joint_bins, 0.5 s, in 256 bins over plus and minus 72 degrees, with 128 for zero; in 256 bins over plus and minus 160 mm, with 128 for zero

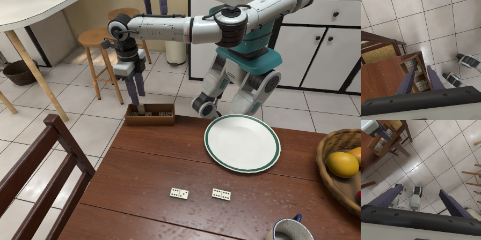R joints 110 41 -85 114 111 -100 76, 375 -148 267, 0 0 -100, 0 -100 0, 128. L joints 83 7 -82 50 80 -90 -8, 591 71 84, 0 0 -100, -77 -64 1, 42. Torso joints 317. Camera 760 665 567, -35 -60 -72, -84 54 -4

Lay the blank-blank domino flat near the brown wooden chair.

128 128 128 128 128 128 128 255 129 128 125 128 131 129 28 79 129
